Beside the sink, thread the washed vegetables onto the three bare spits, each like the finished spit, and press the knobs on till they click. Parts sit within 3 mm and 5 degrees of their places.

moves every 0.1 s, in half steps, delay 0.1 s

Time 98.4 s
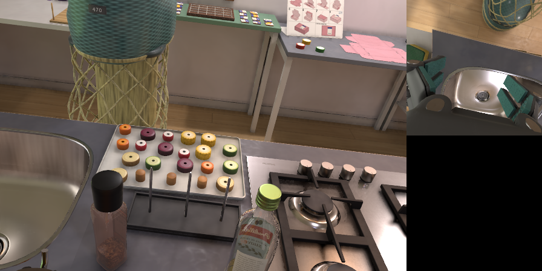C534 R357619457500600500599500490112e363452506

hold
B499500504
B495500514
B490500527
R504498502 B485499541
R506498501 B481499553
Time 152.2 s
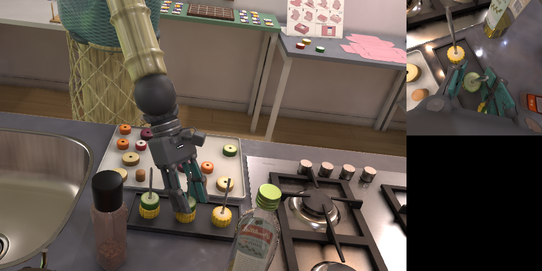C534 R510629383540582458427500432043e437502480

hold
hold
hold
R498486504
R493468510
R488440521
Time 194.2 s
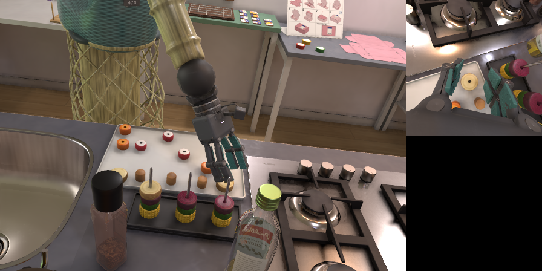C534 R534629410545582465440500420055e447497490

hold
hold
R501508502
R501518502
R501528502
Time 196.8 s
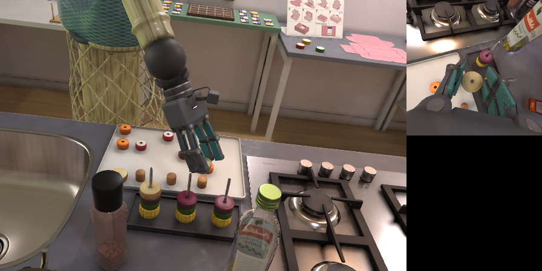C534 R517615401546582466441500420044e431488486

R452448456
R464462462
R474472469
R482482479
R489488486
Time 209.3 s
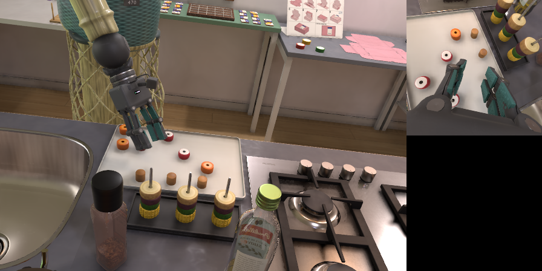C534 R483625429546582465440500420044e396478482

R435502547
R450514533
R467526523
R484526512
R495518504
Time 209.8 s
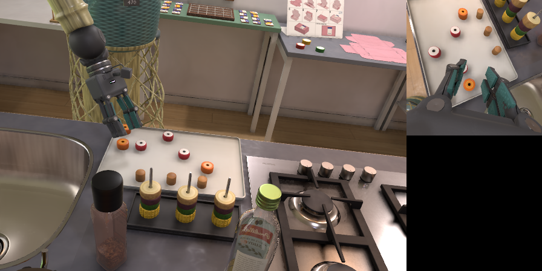C534 R465627441546582466440500420044e381477481

R501508502
hold
hold
hold
R502508499
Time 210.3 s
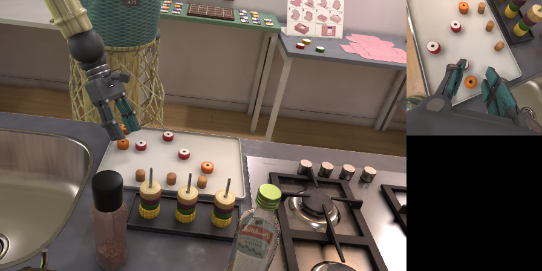C534 R464630442546582466440500420044e380479479

R502518499
R502526499
R500530500
R500526503e506520488
R500516503
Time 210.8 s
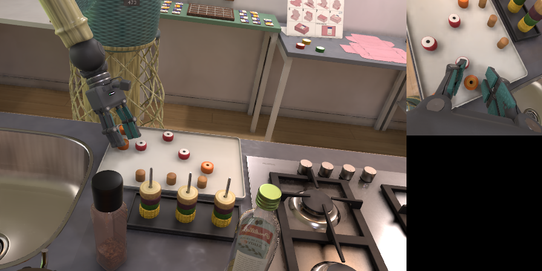C534 R464636442546582466440500420044e381484476

R501506502
hold
R500500500
R500500500500500500487
hold
hold
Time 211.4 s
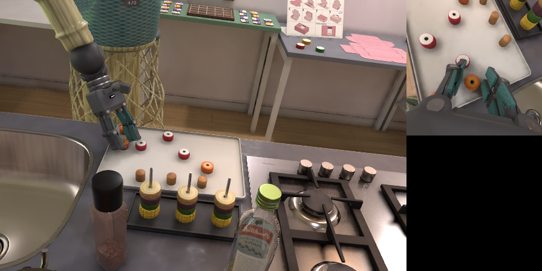C534 R464637442546582466440500420043e381485475

hold
hold
hold
R504486492
R510472477
R521460452
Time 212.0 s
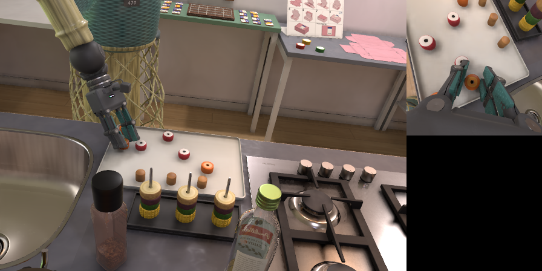C534 R465636440546582466440500420033e381485476

R530452430
R533448417
R535446413
R533444415
R532442413
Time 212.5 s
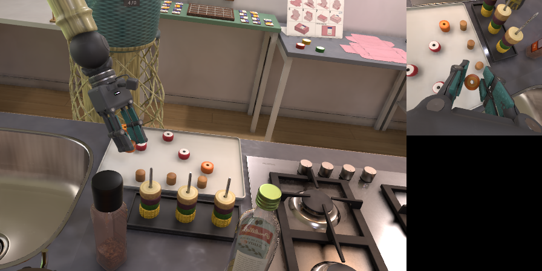C534 R473622420546582466440501420033e388479480

R530442414
R529444415
R528448424
R527454432e528504501
R519462443e522506499
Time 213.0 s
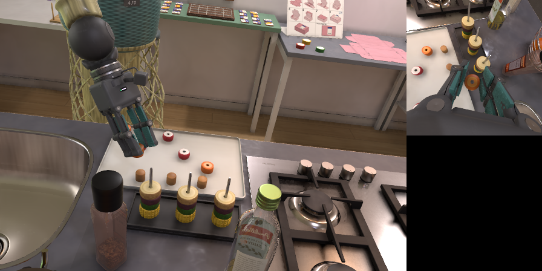C534 R481607398546582467441501420033e398477483

R515470456e517504500
R510478470e512504499
R507486482e506504498
Re502502499
hold
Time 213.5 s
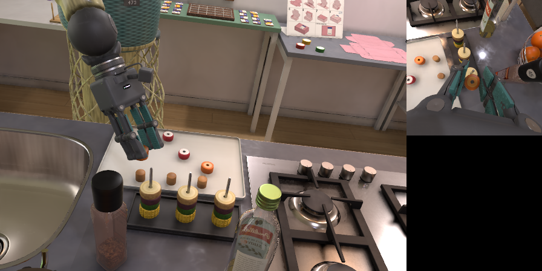C534 R484601388546582466440501420033e402478483

hold
hold
R514500492498500501500
R527502482
R530506480
R524508485
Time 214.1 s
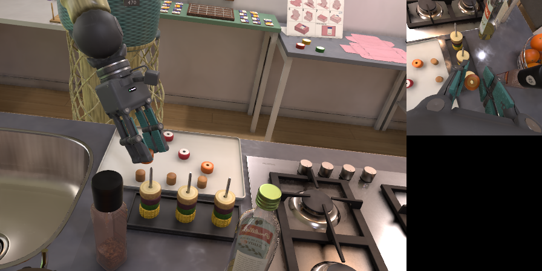C534 R488601386546582466440500420033e406480482

R513508490
R505510496
R503514500
R503522500
R500536500
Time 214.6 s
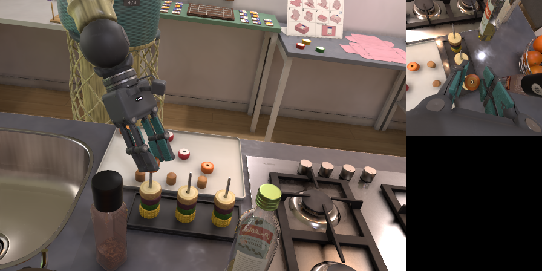C534 R491605384546582466440500420033e409483480

R498548501
R498548501e494530479
R500540500e494526482
R501526502e496518488
R501512502500500500510
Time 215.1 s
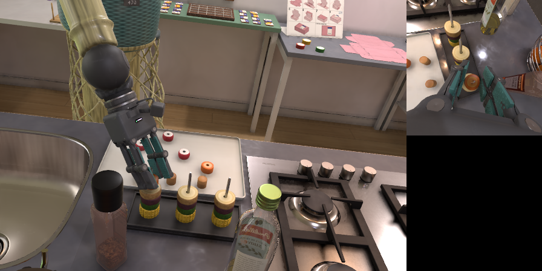C534 R490615384546582466440500420033e409490476

hold
R498502501
hold
R501500502
hold
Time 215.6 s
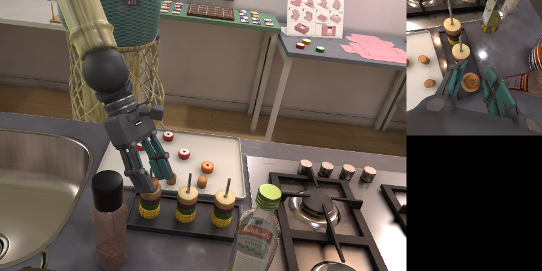C534 R490617384546582466440500420043e408492475

hold
hold
R494486505
R490472513
R488454527
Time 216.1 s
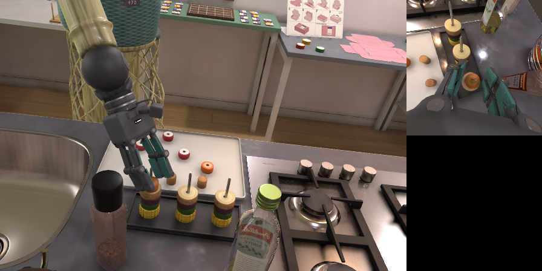C534 R490616384546582466440500420043e408491475

R493444543500498500500
R513462558500496500500
R535490566500496500500
R556518568501496502500
R567530565501496502500
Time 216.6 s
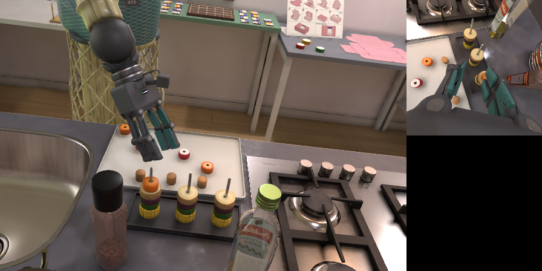C534 R493608399547582466442500418043e407479483

R571540561500494500500
R571544557502494499500
R571542557502494499500
R572536558
R563532557500498500500
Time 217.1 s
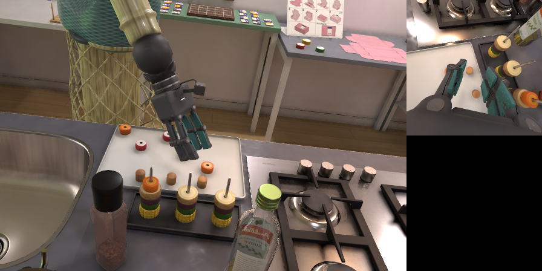C534 R512619415548582469446500416043e421483485

R550530553500498500500
R532532536
R517538520
R509532508
R502518503
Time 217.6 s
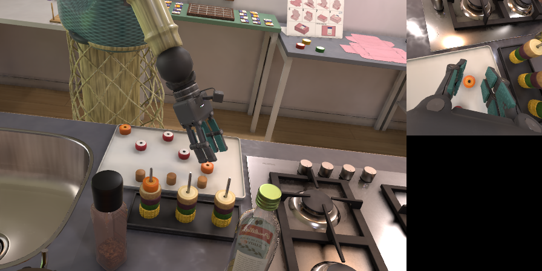C534 R523628425548582470447500415043e432488486

hold
R498502501
hold
hold
R503508500
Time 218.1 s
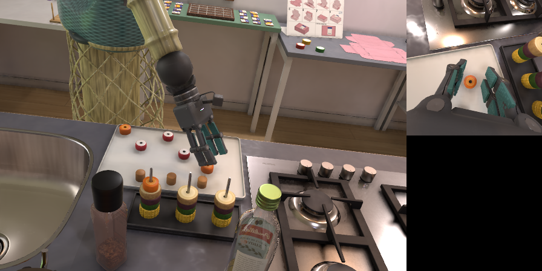C534 R523630425549582470447500415043e433490485

R504516502
R503526500
R502530499
R500526500
R500516503
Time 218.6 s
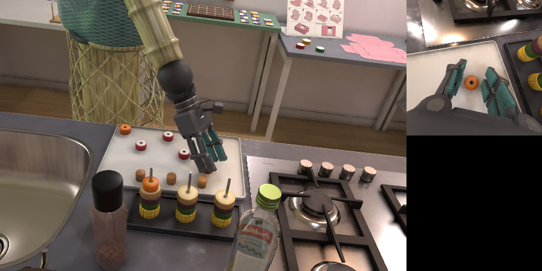C534 R523636425549582470447500415043e433494483

hold
R500500500
R500500500500500500488
hold
hold
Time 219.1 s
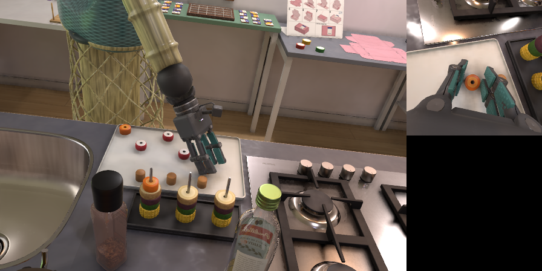C534 R523637425549582470447500415033e433496482

hold
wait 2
R497486492
R493470480
R482452456
R471440439
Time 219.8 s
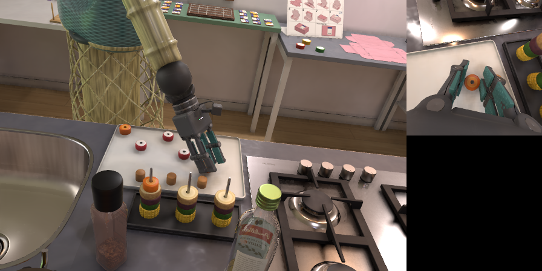C534 R522634423549582470447500415033e432494482

R463434428e459476496
R460430425
R460430427
R461432429
R467436433498500501500
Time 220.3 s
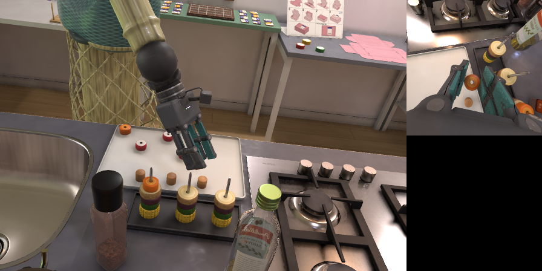C534 R513617404549582470447501415033e422487482

R470444440
R475456451
R481466462
R488476474
R494484485
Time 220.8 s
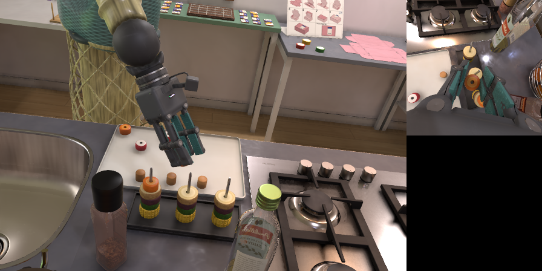C534 R505603389549582470447500415033e417485482

R498494494
hold
R500500500
hold
R502498499
R514500492
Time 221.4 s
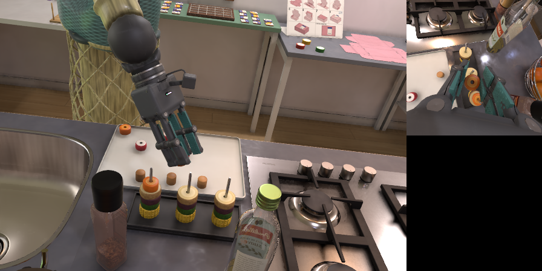C534 R504601387548582470447500415033e416485481

R526502485
R530506483
R525508486e512524489
R515508494e503518490
R505508496499500498500e502510493
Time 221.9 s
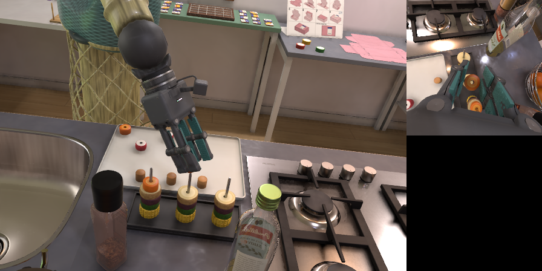C534 R510602383548582470447500415033e420489480

R503516500
R503522500
R501536502
R500546503
R500548503
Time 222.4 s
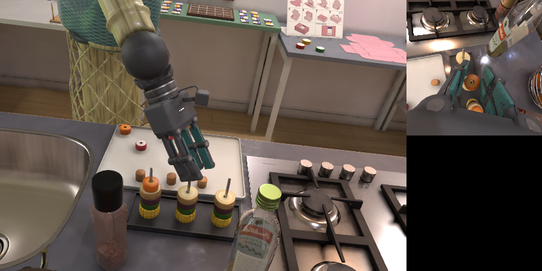C534 R511607383549582470447500415033e421493478

R500540500
R500526500
R498516501500500500509
hold
hold
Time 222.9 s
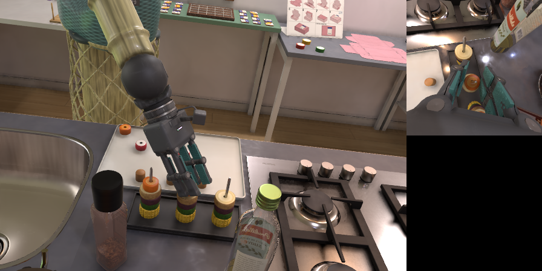C534 R511617383549582470447500415033e422499475

hold
hold
hold
R493486508
R485472516
R475460539
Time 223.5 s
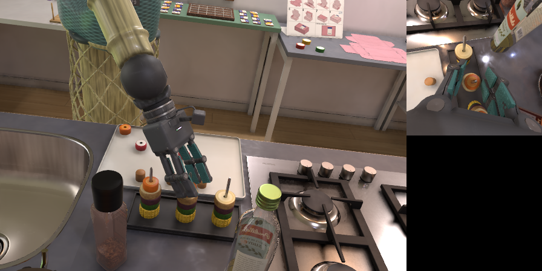C534 R510616383549582470447500415042e421498475

R469462566
R476482588
R488508600
R500528603
R509538601
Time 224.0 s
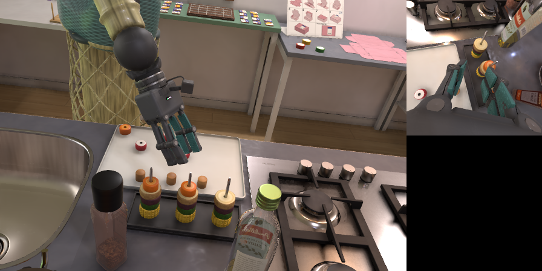C534 R504611402549582469447500415042e414483482

R512538602
R510536600
R509532591
R509532578
R504536555
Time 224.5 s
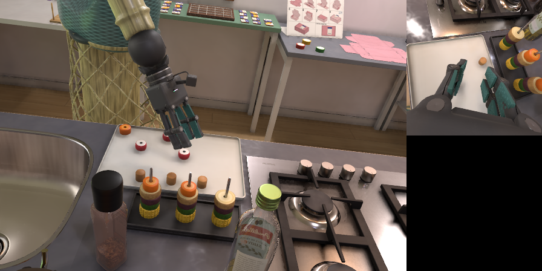C534 R506621429549582469447499415042e417479486

R503540533e508522487
R501534514e505522486
R501522504e503516490
R501508502e501508494
Re499502498
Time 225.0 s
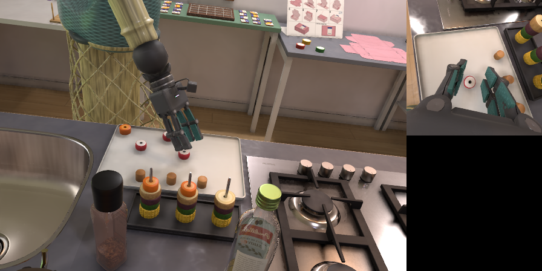C534 R507629437549582469447500415042e418483484

hold
hold
R500508500
R500518500
R501528502
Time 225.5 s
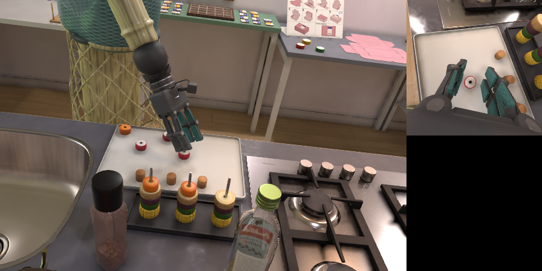C534 R507630437549582470447500415042e418484483

R500532500e502526483
R500526500e502522486
R501516502e501514492
R501506502e500506497
Re499502498
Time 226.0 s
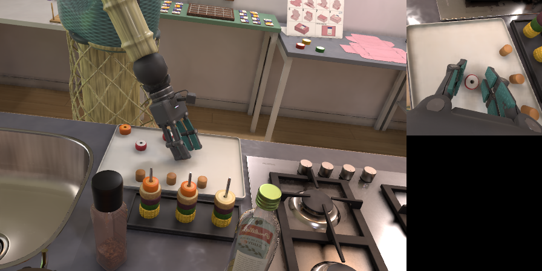C534 R507637437549582470447500415042e419489480

R500500500500500500487
hold
hold
hold
hold
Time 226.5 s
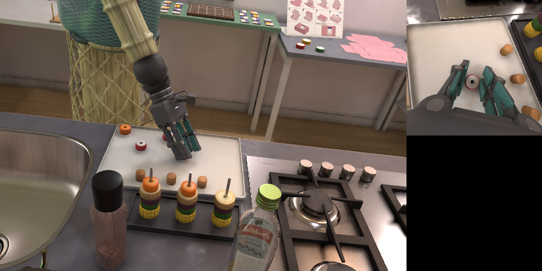C534 R507638437549582470447500415032e419490479

hold
R497486492
R492472479
R482458456
R471450435
R464448422
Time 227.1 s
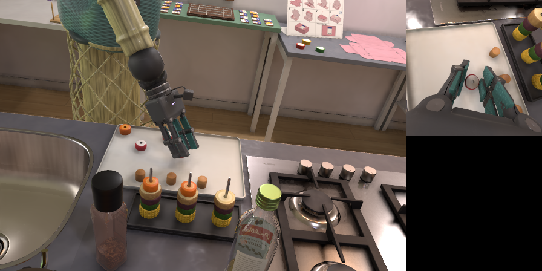C534 R504631430549582470447500415032e416487480

R463446418
R461444419
R462442423
R462440421e460488497
R465444424e464494495
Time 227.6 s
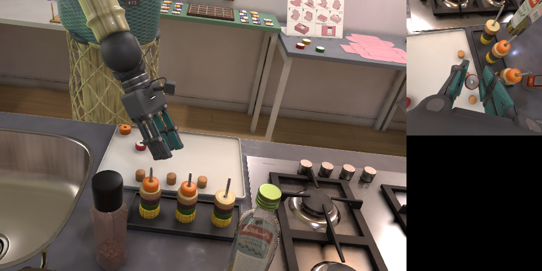C534 R495617410549582470447500415032e406481481

R466450428e473496498
R472454436
R479460448
R484470462
R488480474
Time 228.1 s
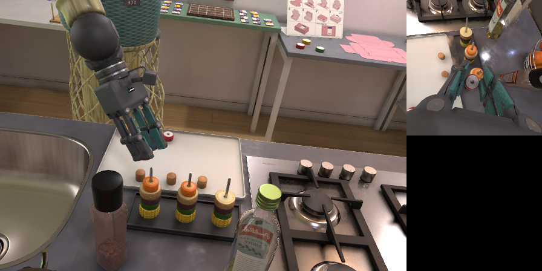C534 R486603391549582470448500415032e398481480

R492488483
hold
hold
R501500502
hold
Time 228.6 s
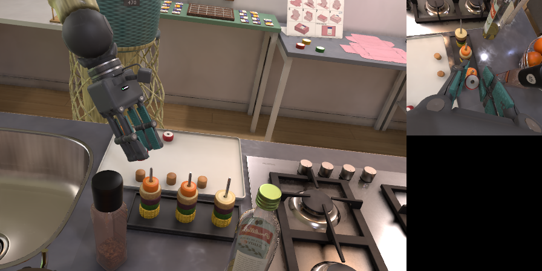C534 R484601388549582470447500415032e397481480

R503500498
R514500492
R525500486
R529504485
R525508486
R514510492
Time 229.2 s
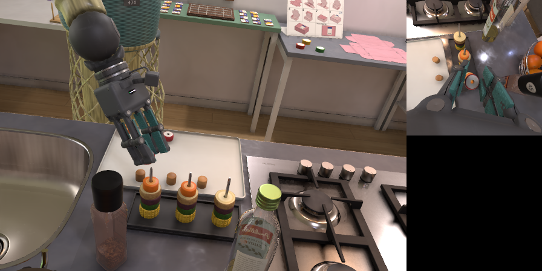C534 R489601385549582470447500415032e402483479

R506512498
R503514500
R501520502
R500534500
R500544500
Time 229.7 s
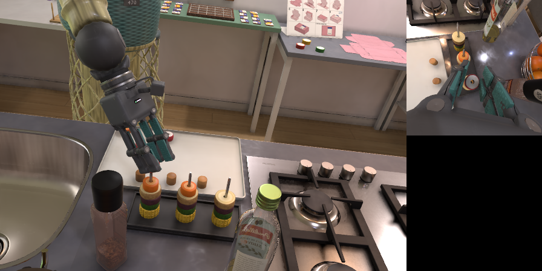C534 R491605384549582470447500415032e404486477

R500534500
R501518502500500500510
R501504502
hold
hold
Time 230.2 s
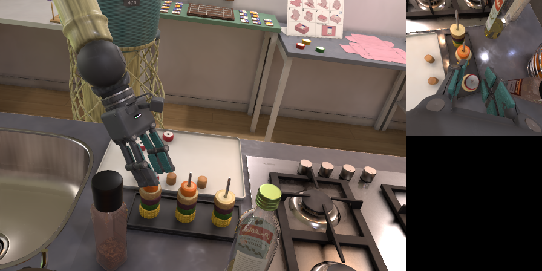C534 R491613384549582470447500415043e404491474

hold
hold
hold
R491492512
R481484524
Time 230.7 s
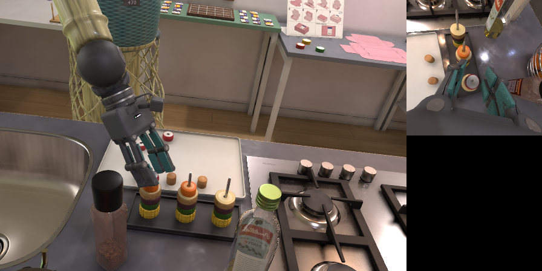C534 R491613384549582470447500415042e404491474

R471480552500498500500
R466486578
R466492594500496500500
R470502600500494500500
R470514600502492499500
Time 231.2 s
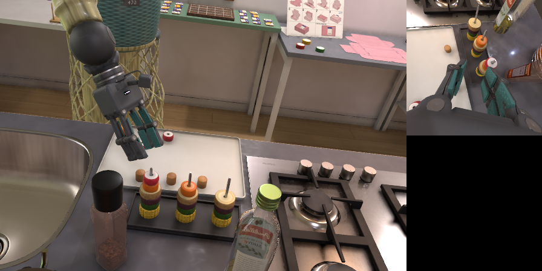C534 R482610403550582470449499414042e395480480

R471522597503492500500
R468530594501492502500
R470532596501492502500
R470532596503492500500
R468528594502492499500
